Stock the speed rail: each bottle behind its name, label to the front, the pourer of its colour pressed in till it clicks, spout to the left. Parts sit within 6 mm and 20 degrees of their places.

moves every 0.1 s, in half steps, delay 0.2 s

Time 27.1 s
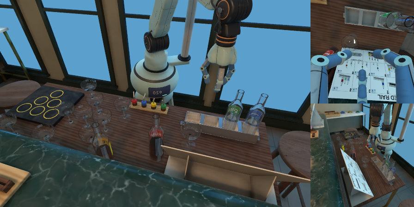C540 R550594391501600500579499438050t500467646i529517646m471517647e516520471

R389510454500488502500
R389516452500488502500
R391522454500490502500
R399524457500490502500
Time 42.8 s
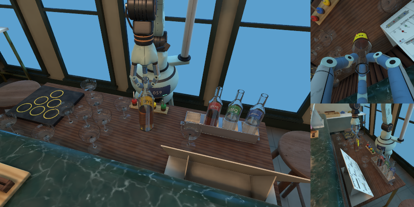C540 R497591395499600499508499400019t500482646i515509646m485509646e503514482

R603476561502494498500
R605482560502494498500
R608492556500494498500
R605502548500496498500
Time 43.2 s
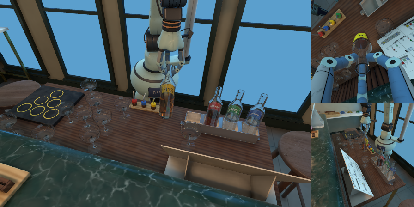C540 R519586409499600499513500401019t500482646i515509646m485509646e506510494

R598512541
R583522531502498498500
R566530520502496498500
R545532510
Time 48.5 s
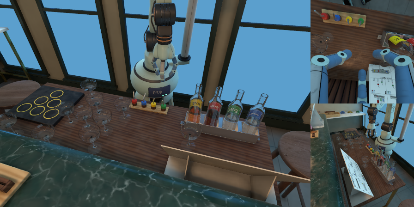C540 R504610432501600500586499449050t500467647i528516647m471516647e505508510

R400564526499434504500
R402568526499438504500
R414566523502452502500
R427564521502462502500
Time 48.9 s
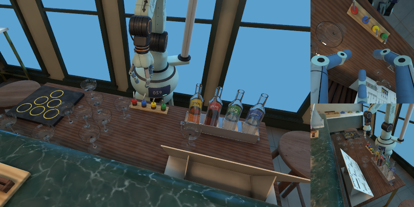C540 R482623438501600500600499498050t500467647i528516647m471516647e505509502

R450552514499476504500
R471538508499488504500
R487522504500494502500
hold
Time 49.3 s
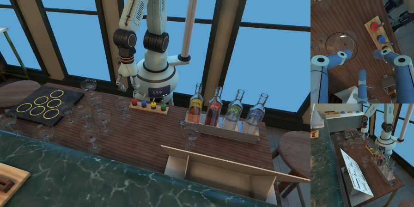C540 R468635442501600500597499522050t500467647i528516647m471516647e500510493

hold
hold
B499502500
B495508500
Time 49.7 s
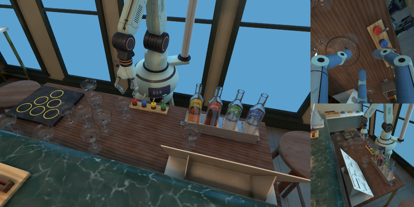C540 R467637442500600500597500524050t500467647i528516647m471516647e499510492

B491516500
B487524500
B485528500
B485528500
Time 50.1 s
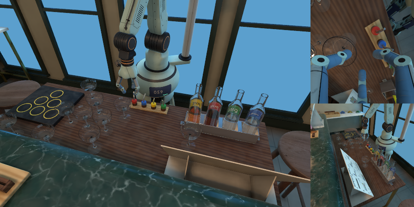C540 R471637445500600500597500524050t500467647i528516647m471516647e505511497

B487524500
B489519500
B494511500
hold
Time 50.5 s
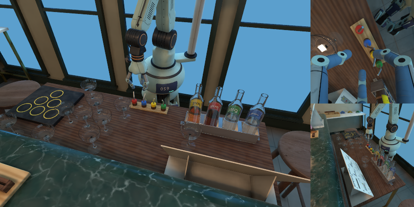C540 R481637454500600500597500524050t500467647i528516647m471516647e514510505

hold
hold
hold
hold
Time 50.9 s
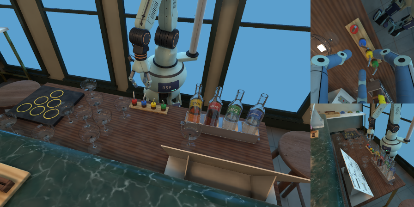C540 R483637455500600500597500524050t500467647i528516647m471516647e515510506

hold
hold
R502516500m501500500
R504536501t500504500i496498500m504498500
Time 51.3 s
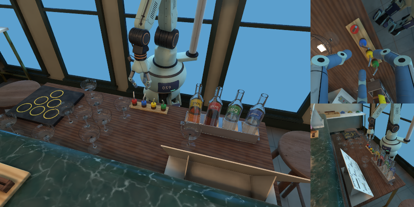C540 R483637455500600500597500524050t500467647i528516647m471516647e515510506

R502552498t500508498i491495497m509495497
R500562498t500504500i497498500m503498500
R500564500t500509497i490494496m510494496
R502566500t500499500i501500501m499500501
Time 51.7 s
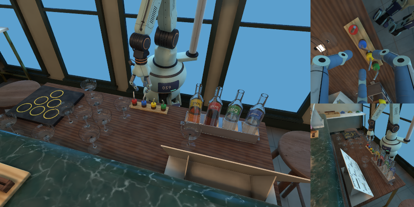C540 R483646455500600500597500524039t500472646i523514645m476514645e510513497

R502566500t500498501i502501501m498501501
R500562500
R500552500i503502501
R500538500
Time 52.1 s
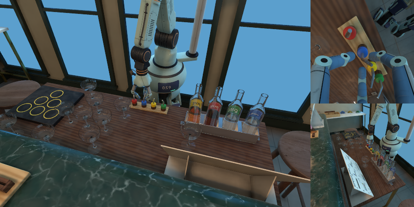C540 R483660455500600500597500524037t500473646i523513646m477513646e504520484

R500520502
hold
R500500500
Rt500506500i496498500m504498500
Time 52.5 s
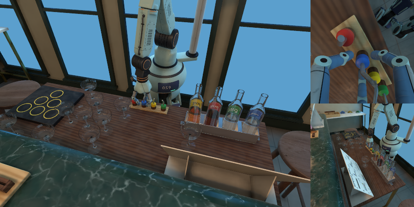C540 R483667455500600500597500524040t500472647i524514646m476514646e502523479

hold
Rt500506500i496498500
Rt500506500i496498500m504498500
Rt500505500i496498500m504498500
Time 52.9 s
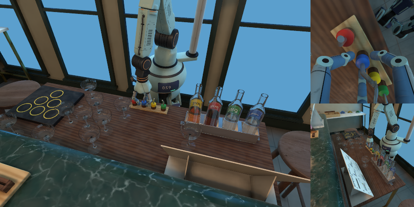C540 R483667455500600500597500524033t500477647i522513646m479512646e502523479

Rt500506500i496498500
Rt500501499i496497500m499500500
Rt500507497i493495497m507495497
Rt500518490i479488487m522487487
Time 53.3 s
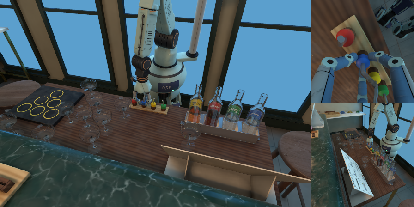C540 R483667455500600500597500524026t500481647i518511647m481511647e502523479

Rt500523487i474485482m528484482
Rt500522488m526485483
Rt500521489i476486484
Ri475486484m526485483
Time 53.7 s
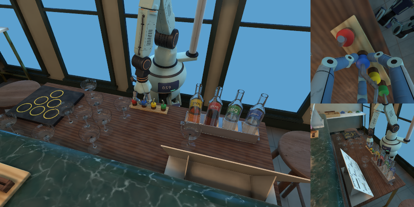C540 R483667455500600500597500524022t500483646i516510646m482510646e502523479

Rt500521488i475485483m527484482
Rt500522488i474485482m528484481
R500496500t500523487i473484481m529483480
R500478500
R502456500500500498500t500524487i472484480m530482479
R512428502500506498500t500524486i471484479m530482478
R524406499500512500500t500526485i469483477m532481476
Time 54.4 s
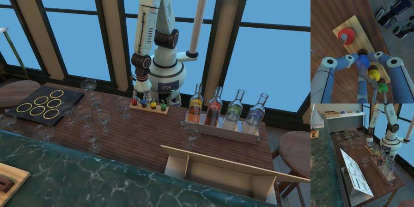C540 R483662455500600500597500524022t500483646i517510646m482510646e504520484

R547400498500516500500t500527484i468481475m534480474
R569404497502520500500t500528483i467481474m534480473
R588414493502524498500
R599422486500526498500
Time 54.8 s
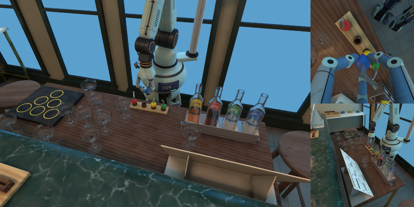C540 R493641455500600500599500512021t500483646i516510646m483511646e516511504

R605432483500528498500
R607438479500530498500
R610442474501530496500
R611446468501530496500
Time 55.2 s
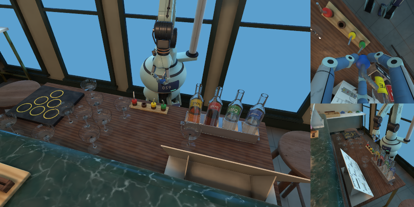C540 R515626451499600500600501491021t500484646i516510646m483511646e520508519

R614450462501532496500
R612452458501534496500
R611456454501534496500
R611458452501534496500
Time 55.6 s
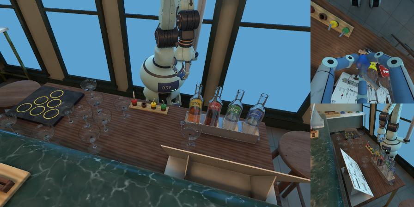C540 R539614444499600500595501468021t500484646i516510646m483511646e520508517

R610462447501532496500
R610464441500532498500
R609470439500532498500
R607472437498532498500
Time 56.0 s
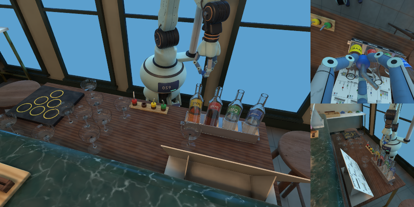C540 R562605432499600501584501445021t500484646i516510646m483511646e526511504

R607476433498530498500
R606480431501526496500
R606486429501524496500
R602492430498522498500
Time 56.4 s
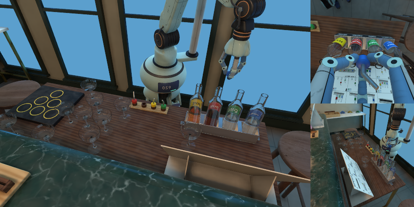C540 R585599418500600501570501428021t500484646i516510646m483511646e538519488

R597498436498520498500
R586504444498516498500
R559510461498508498500
R535514476498504498500
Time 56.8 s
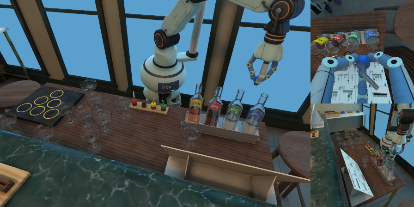C540 R605598404500600501558501419021t500484646i516510646m483511646e553535473

R518510488
hold
Rt499527483m535479472
hold
